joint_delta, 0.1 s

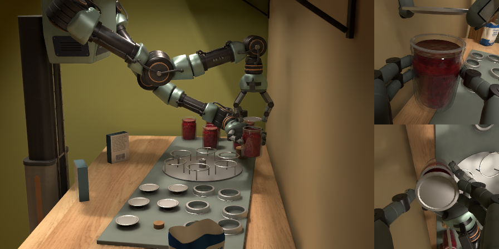R joints 49 -16 57 -11 -107 -168, 633 -94 233, 0 0 -100, -100 5 0, 59, tips 0 -39 145, 12 37 146, -12 37 146. L joints 31 -12 37 -94 56 158, 631 -95 154, 40 -91 -12, -91 -41 0, 61, tips 0 39 145, 12 -39 146, -12 -39 146. Torso joints 932. Base. Camera 541 -1708 587, -8 97 -23, 100 8 -1

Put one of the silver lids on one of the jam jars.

R495502494501511500486t500503500i500497500m500498500 L499500501499500501486t500463488i500531493m500531493 B500500500
